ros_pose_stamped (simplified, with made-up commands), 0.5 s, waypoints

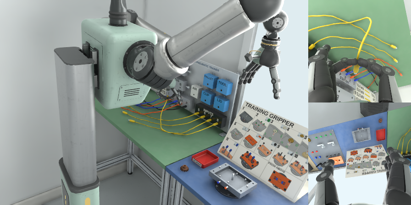R 479 -312 1336, 0 0 -100, 0 100 0, 126, tips 0 -75 145, 23 74 147, 0 74 147, -23 74 147. L 460 268 1042, 8 8 -99, -84 54 -2, 0, tips 0 5 130, 23 -77 145, 0 -11 130, -23 -77 146. Base. Camera -353 -964 1707, 47 78 -42, 87 -49 6
right_pose: {position: {x: 0.4787, y: -0.3124, z: 1.3365}, orientation: {x: 0.000, y: -1.000, z: 0.001, w: 0.001}}
right_gripper: {position: 0.1261}
right_thumb: {thumb_x: 0.0000, thumb_y: -0.0753, thumb_z: 0.1451}
right_index: {index_x: 0.0230, index_y: 0.0737, index_z: 0.1467}
right_middle: {middle_x: 0.0000, middle_y: 0.0737, middle_z: 0.1467}
right_ring: {ring_x: -0.0230, ring_y: 0.0737, ring_z: 0.1467}
left_pose: {position: {x: 0.4605, y: 0.2683, z: 1.0419}, orientation: {x: -0.480, y: 0.876, z: 0.018, w: 0.054}}
left_gripper: {position: 0.0000}
left_thumb: {thumb_x: 0.0000, thumb_y: 0.0046, thumb_z: 0.1296}
left_index: {index_x: 0.0230, index_y: -0.0775, index_z: 0.1454}
left_middle: {middle_x: 0.0000, middle_y: -0.0111, middle_z: 0.1299}
left_ring: {ring_x: -0.0230, ring_y: -0.0768, ring_z: 0.1456}
base: {forward: 0.0000, left: 0.0000, turn_left: 0.000}

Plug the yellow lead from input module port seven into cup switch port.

right_pose: {position: {x: 0.4787, y: -0.3122, z: 1.3365}, orientation: {x: 0.000, y: -1.000, z: 0.000, w: 0.002}}
right_index: {index_x: 0.0230, index_y: 0.0736, index_z: 0.1468}
right_middle: {middle_x: 0.0000, middle_y: 0.0736, middle_z: 0.1468}
left_pose: {position: {x: 0.5532, y: 0.2068, z: 1.0534}, orientation: {x: -0.240, y: 0.969, z: 0.013, w: 0.063}}
left_thumb: {thumb_x: 0.0000, thumb_y: -0.0115, thumb_z: 0.1166}
left_index: {index_x: 0.0230, index_y: -0.0774, index_z: 0.1455}
left_middle: {middle_x: 0.0000, middle_y: 0.0126, middle_z: 0.1133}
left_ring: {ring_x: -0.0230, ring_y: -0.0777, ring_z: 0.1455}
base: {forward: 0.0001, left: 0.0000, turn_left: 0.000}
